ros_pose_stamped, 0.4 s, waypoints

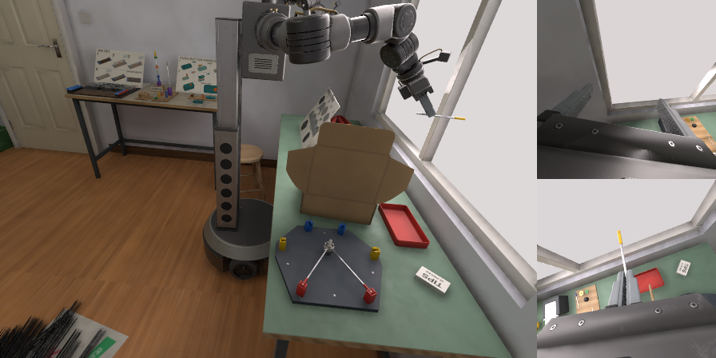R 552 -553 1181, 66 -8 -74, -18 -98 -6, 3. L 507 349 1338, 93 -17 -34, -25 -95 -21, 110. Base. Camera 67 -1347 1395, 3 85 -52, 100 1 7
right_pose: {position: {x: 0.5524, y: -0.5533, z: 1.1810}, orientation: {x: 0.929, y: -0.094, z: 0.358, w: 0.006}}
right_gripper: {position: 0.0029}
left_pose: {position: {x: 0.5069, y: 0.3491, z: 1.3383}, orientation: {x: -0.801, y: 0.163, z: -0.576, w: 0.011}}
left_gripper: {position: 0.1100}
base: {forward: 0.0000, left: 0.0000, turn_left: 0.000}

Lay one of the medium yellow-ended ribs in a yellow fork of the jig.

right_pose: {position: {x: 0.5459, y: -0.6632, z: 1.1705}, orientation: {x: 0.929, y: -0.119, z: 0.349, w: 0.023}}
right_gripper: {position: 0.0000}
left_pose: {position: {x: 0.5073, y: 0.3492, z: 1.3382}, orientation: {x: -0.801, y: 0.163, z: -0.576, w: 0.012}}
